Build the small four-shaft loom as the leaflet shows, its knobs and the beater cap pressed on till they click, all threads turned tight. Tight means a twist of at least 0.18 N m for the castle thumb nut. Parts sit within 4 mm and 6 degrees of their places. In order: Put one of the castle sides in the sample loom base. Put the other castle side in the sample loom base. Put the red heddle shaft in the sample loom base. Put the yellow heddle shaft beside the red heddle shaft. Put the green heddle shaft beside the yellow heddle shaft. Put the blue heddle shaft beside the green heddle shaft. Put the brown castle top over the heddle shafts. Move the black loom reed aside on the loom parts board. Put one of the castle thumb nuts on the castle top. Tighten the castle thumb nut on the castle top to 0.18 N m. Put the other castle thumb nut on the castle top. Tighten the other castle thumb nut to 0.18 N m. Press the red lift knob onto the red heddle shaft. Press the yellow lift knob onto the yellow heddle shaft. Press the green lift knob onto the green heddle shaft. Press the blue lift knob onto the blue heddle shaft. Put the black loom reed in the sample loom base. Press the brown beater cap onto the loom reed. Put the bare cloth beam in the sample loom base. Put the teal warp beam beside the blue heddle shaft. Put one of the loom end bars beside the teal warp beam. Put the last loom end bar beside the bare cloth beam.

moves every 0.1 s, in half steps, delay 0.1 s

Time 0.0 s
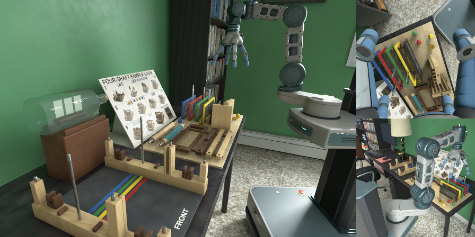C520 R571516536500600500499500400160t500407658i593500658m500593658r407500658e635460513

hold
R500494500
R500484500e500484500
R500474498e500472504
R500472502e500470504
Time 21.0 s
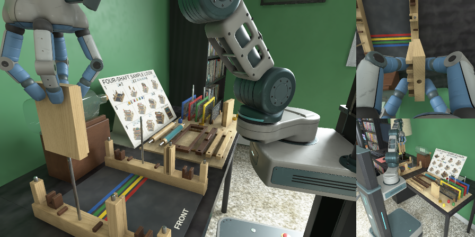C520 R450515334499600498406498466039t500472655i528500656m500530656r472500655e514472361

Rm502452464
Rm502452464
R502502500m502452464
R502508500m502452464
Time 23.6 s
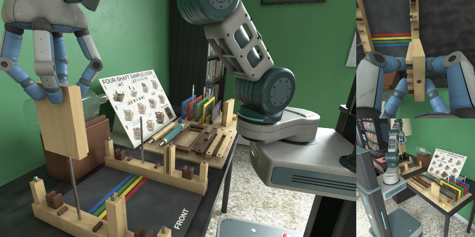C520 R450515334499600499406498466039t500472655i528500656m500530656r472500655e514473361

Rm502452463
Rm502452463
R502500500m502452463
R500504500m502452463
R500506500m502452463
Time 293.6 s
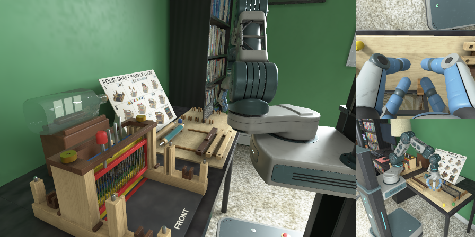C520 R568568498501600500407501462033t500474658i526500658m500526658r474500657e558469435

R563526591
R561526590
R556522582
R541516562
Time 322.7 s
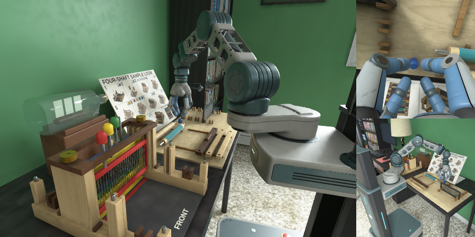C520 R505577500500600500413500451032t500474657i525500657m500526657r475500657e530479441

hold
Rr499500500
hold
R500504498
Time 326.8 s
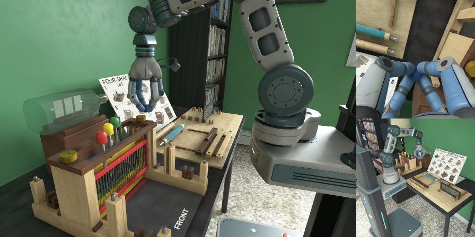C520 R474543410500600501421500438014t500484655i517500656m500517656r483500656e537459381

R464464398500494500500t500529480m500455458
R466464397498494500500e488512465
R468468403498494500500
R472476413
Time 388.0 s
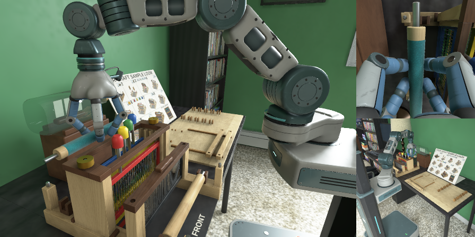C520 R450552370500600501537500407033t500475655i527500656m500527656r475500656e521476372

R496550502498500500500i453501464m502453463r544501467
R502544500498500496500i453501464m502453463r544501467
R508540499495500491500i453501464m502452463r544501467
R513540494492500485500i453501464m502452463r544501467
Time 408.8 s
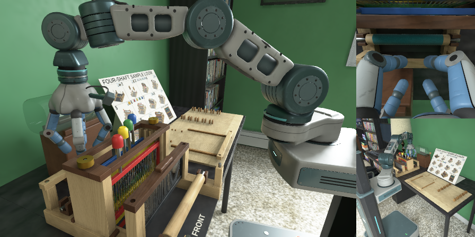C520 R441553363497600502408498462047t500467658i533500657m500533657r467500658e515484368

R526428519
R533438522
R541448525e536462502
R548460531e544462501
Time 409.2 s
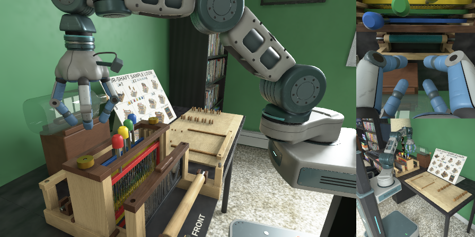C520 R447537367497600502408498462047t500467658i533500657m500533657r467500658e520476370

R557472536e553460504
R561482543
R568492546500500498500
R574502550t500501500i499500500m500499500r501500500
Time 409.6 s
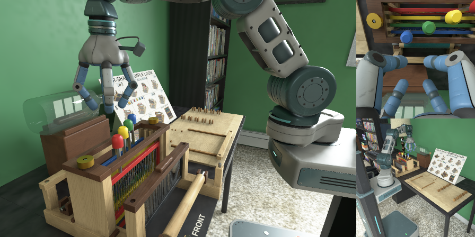C520 R458530374497600501408498462047t500467658i533500657m500533657r467500658e532467371

R583512555
R587520558
R590526560
R592528562t500501500i499500500m500499500r501500500
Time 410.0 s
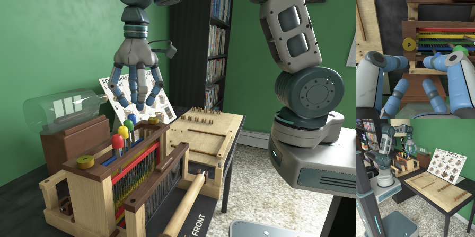C520 R475532385497600501408498462045t500468658i532500657m500532657r468500658e548459373

R592528562500502496500
R592530562
R592530562
R592528562m500499500r501500500
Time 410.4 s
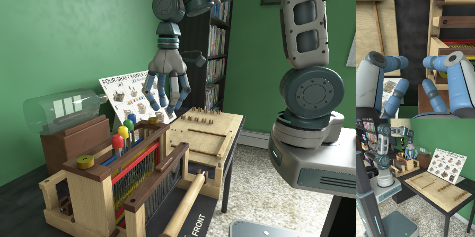C520 R495539398498600500407498462044t500469657i531500657m500531657r469500657e561454373

R592528562
R592528562
R592528562
R592528562t500502499i498500499m500498499r502500499
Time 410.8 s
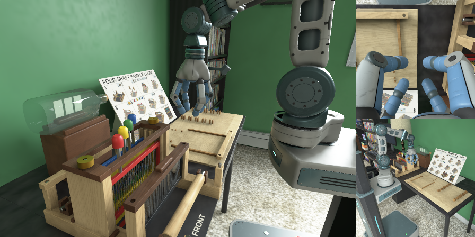C520 R514545411498600500407498462043t500469657i531500657m500531657r469500657e570453373

R590530562500500496500t500505498i492500497m500492497r508500497
R588532560t500502499i498500499m500498499r503500499
R581536555t500505498i492500497m500492497r508500497
R572542548t500498501i502500501m500502501r498500501
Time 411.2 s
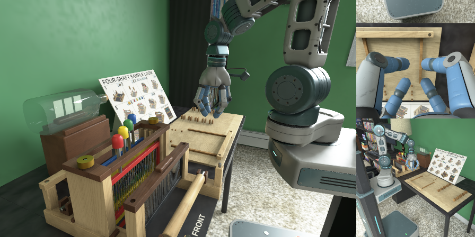C520 R534551424499600500407499462035t500472656i527500656m500526656r474500656e572452373

R557548538t500503500i495500499m500495499r505500499
R542552529t500497502i505500503m500505503r495500503
R531552521i504500502r495500502e491506541
R522554516m500505502e495512541
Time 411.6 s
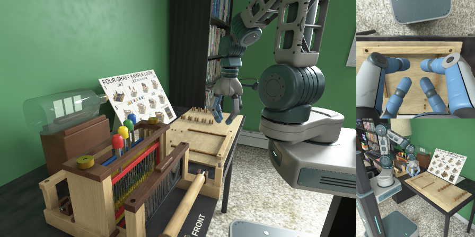C520 R546561432499600500407499462032t500473656i525500656m500524656r476500656e569452380

R517558508e491514543
R509560507e487514544
R504552504
R502536502
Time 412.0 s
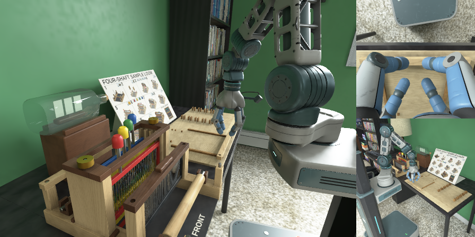C520 R550574435500600499407499462039t500471658i529500657m500529658r471500658e567455390

R500518502
hold
hold
hold
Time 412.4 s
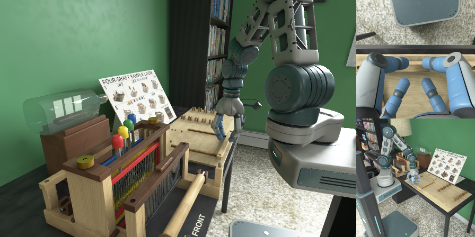C520 R551579435500600500407500462039t500471658i529500657m500529658r471500658e565456394

hold
R500502498
R500508498
R498510498
R498512498
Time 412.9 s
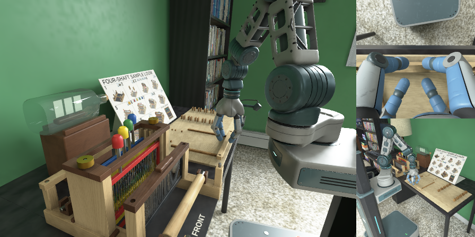C520 R550580435500600500407500462039t500471658i529500657m500529658r471500658e565457394

R500512498
R500512500
R500510500
R500510500
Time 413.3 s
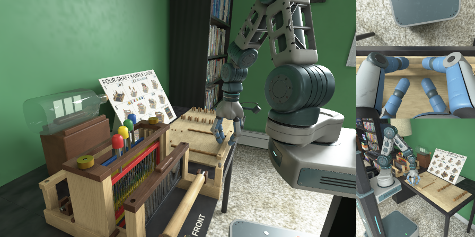C520 R550582435500600500407500462039t500471658i529500657m500529658r471500658e564457396

R500512500
R500512500
R500512500
hold
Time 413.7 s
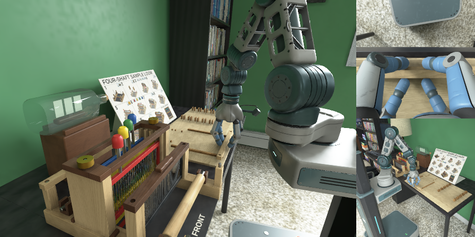C520 R550585434500600500407500462039t500471658i529500657m500529658r471500658e564458398

hold
Rt500504500i497500500m500496500r504500500
Rt500505500i495500500m500495500r505500500
Rt500505500m500495500r505500500
Rt500505500i495500500m500494500r505500500
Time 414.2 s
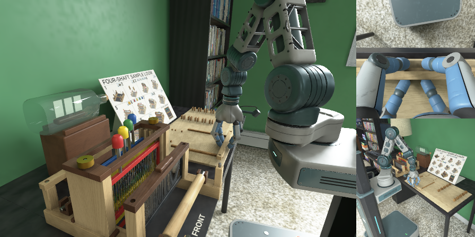C520 R550585434500600500407500462034t500474658i527500657m500527658r473500658e563459399

Rt500501500i495500500m500495500r505500500
Rt500510495i485500493m500484493r516500493
Rt500523487i466500479m500466478r534500479
Rt500532479i454500464m500454463r545500464
Rt500532479i455500463m500454462r545500463
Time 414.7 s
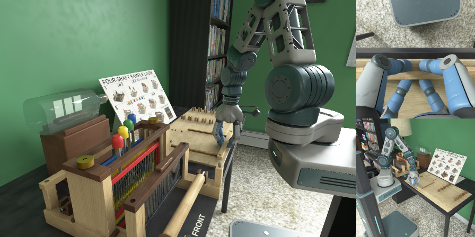C520 R550585434500600500407500462025t500478656i522500657m500522657r478500657e563459399

Rt500531479i455500462m500454461r545500462
hold
hold
R500484500
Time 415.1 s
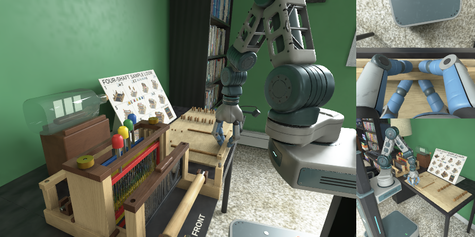C520 R550585434500600500407500462022t500479655i521500656m500521657r479500656e563459399

R500464500
R497440492
R494424481
R488424465
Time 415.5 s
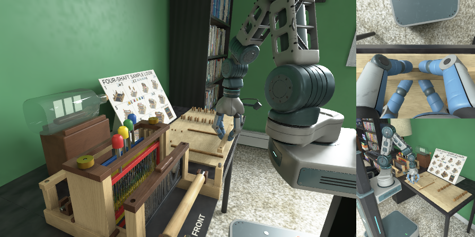C520 R550576433500600500407500463022t500479655i521500656m500521657r479500656e566456392

R484434450
R478452432
R472466417
R469482405e550500446
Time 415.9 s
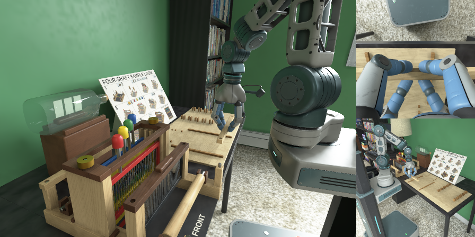C520 R546563421500600501407500462022t500479655i521500656m500521657r479500656e573453374

R466490395e551502458
R467494389e544502465
R463494392
R463496392
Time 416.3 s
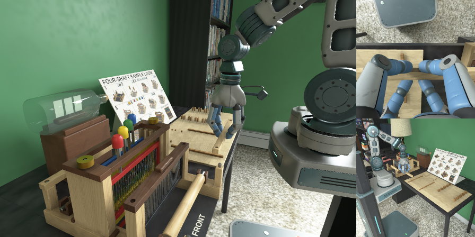C520 R538561399500600501407500463022t500479655i521500656m500521657r479500656e583452364

R465494389
R463494390
R463494390
R463496392
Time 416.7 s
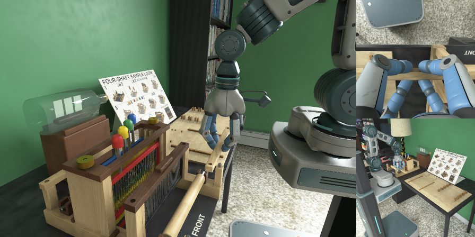C520 R531560376500600501407501463022t500479655i521500656m500521657r479500656e587453359

R463496392t500530481r545500462
R463494390
R465494391
R466496397
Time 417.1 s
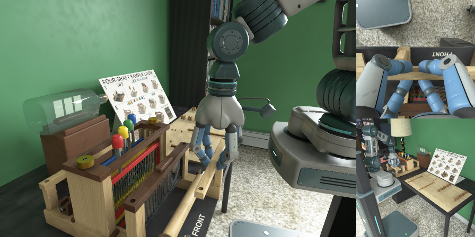C520 R523559352500600501407501462022t500479655i521500656m500521657r479500656e583454356

R469502407
R479512438
R489520473
R495516495
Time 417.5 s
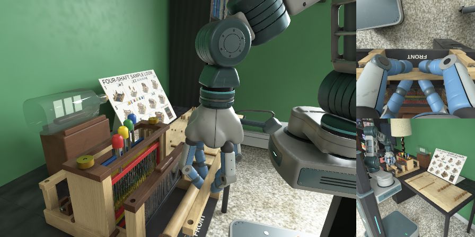C520 R517560336500600501407501462022t500479655i521500656m500521657r479500656e577456350

hold
hold
hold
hold
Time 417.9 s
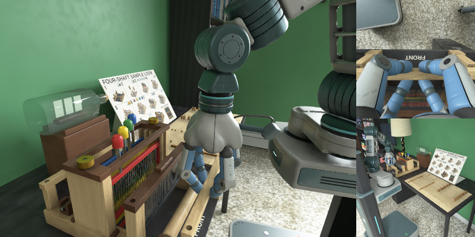C520 R517562335500600500407500462022t500479655i521500656m500521657r479500656e575456350

Rm500454460
R500504502500502504500e509504495
R500508502501502508500
R502510500
R498512500
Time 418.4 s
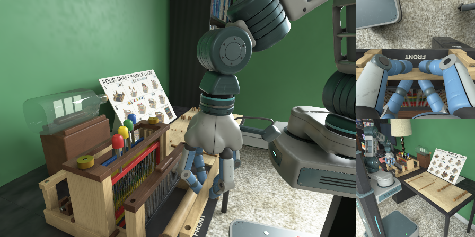C520 R517563336497600501407498463022t500479655i521500656m500521657r479500656e577457349

R498512500
R500512500
R500512500
hold
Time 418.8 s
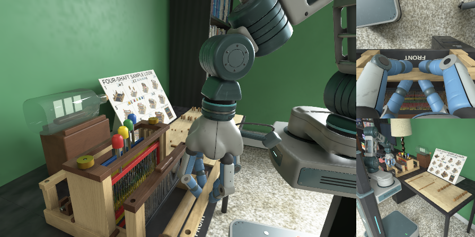C520 R517565336496600501407497463022t500479655i521500656m500521657r479500656e576457349

hold
Rt500524486i462500472m500460470r539500471
Rt500510496i484500492m500483491r517500492
Rt500499500i501500500m500501500r499500500
Rt500497500i503500500m500503500r497500500
Rt500496500i504500500m500504500r496500500
Rt500491500i509500500m500510499r491500499
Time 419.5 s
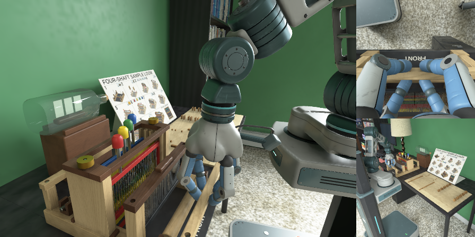C520 R517566336497600501407497463028t500477656i524500657m500524657r476500657e575458349

Rt500489501i510500501m500511500r490500500
Rt500493501m500508500
Rt500498501i503500501m500502501r497500501
hold
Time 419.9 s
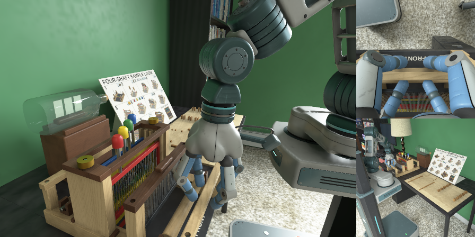C520 R517566336497600501407497463048t500466657i533500657m500534657r467500657e575458349

Ri499500500r501500500
Rr501500500
R500498500
R500484502
R500468504
R500450514
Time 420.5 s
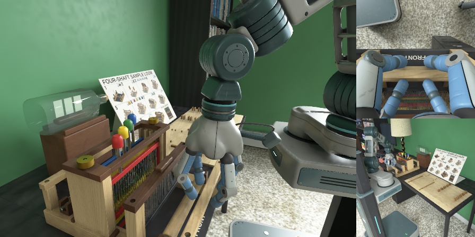C520 R517564336496600501407497463047t500467657i533500658m500533658r467500657e576457349

R499438528
R502444552
R505462576i501500500r499500500
R503482596
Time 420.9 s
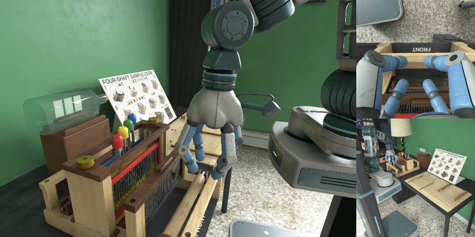C520 R517553344496600501407497463047t500467657i533500658m500533658r467500657e582454352

R503494608
R503500614
R504502616t500499500m500501500
R503500614
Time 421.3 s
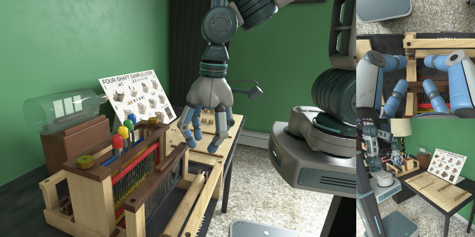C520 R518551367496600500407496463047t500467657i534500658m500533658r466500657e584453358

R503500614502500500500
R505500614
R503500614
R503500612
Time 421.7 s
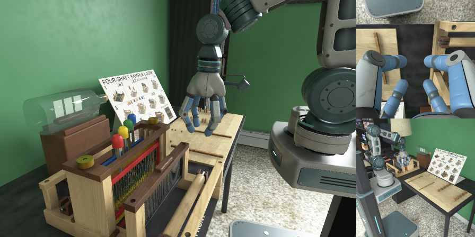C520 R519551391496600500407497463049t500466657i534500658m500534658r466500657e580452363

R504502606
R504502582
R500500554
R501498526
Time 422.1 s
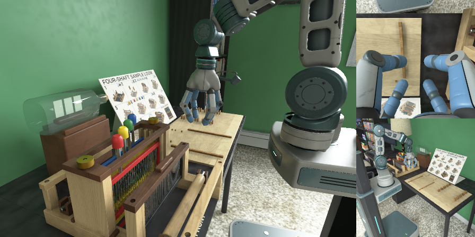C520 R520551411496600500407497463049t500466657i534500658m500534658r466500657e573453370

hold
hold
hold
hold
